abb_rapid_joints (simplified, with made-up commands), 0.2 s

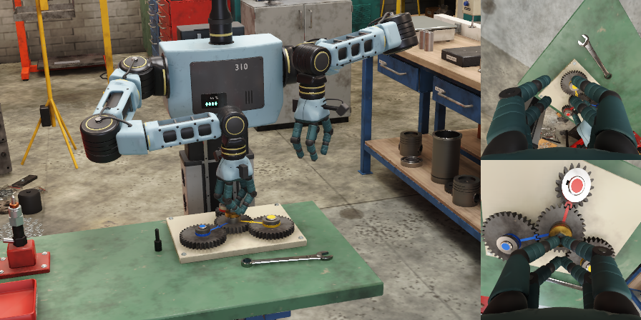R joints 71 29 -84 119 -106 95 160, 348 -39 82, -1 1 -100, -31 95 1, 1, tips 19 -9 128, 19 8 129, -19 5 130, -19 -4 130. L joints 120 44 -107 116 -69 86 20, 405 139 226, 0 0 -100, 68 -73 0, 29, tips 18 23 131, 19 -23 131, -19 -23 131, -19 23 131. Torso joints 714. Base. Camera 1954 -373 796, -92 20 -34, 23 97 -4
T_ROB_R: MoveAbsJ [71.3,28.8,-84.0,118.9,-105.6,94.7,160.2], v10, fine, tool0;
T_ROB_R: g_MoveTo 0.6;
T_ROB_R: Set_thumb [18.7,-8.8,128.3];
T_ROB_R: Set_index [18.6,8.0,128.6];
T_ROB_R: Set_middle [-18.6,4.8,129.9];
T_ROB_R: Set_ring [-18.6,-4.3,129.8];
T_ROB_L: MoveAbsJ [119.8,44.4,-106.8,115.7,-69.1,85.5,20.2], v10, fine, tool0;
T_ROB_L: g_MoveTo 29.5;
T_ROB_L: Set_thumb [18.4,22.9,131.1];
T_ROB_L: Set_index [18.6,-22.7,131.1];
T_ROB_L: Set_middle [-18.6,-22.9,130.9];
T_ROB_L: Set_ring [-18.6,22.9,130.6];
Set_torso [713.9];
Set_base [0.0,0.0,0.0];

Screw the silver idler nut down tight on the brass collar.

T_ROB_R: MoveAbsJ [71.0,29.1,-84.1,119.2,-106.4,94.5,162.6], v10, fine, tool0;
T_ROB_R: g_MoveTo 5.0;
T_ROB_R: Set_thumb [18.7,-17.8,131.3];
T_ROB_R: Set_index [18.6,17.0,130.6];
T_ROB_R: Set_middle [-18.6,16.8,130.9];
T_ROB_R: Set_ring [-18.6,-16.3,130.8];
T_ROB_L: MoveAbsJ [119.8,44.3,-106.8,115.6,-69.1,85.5,20.1], v10, fine, tool0;
T_ROB_L: g_MoveTo 29.0;
T_ROB_L: Set_middle [-18.6,-22.2,131.3];
T_ROB_L: Set_ring [-18.6,22.3,130.5];
Set_base [-0.2,0.0,0.0];
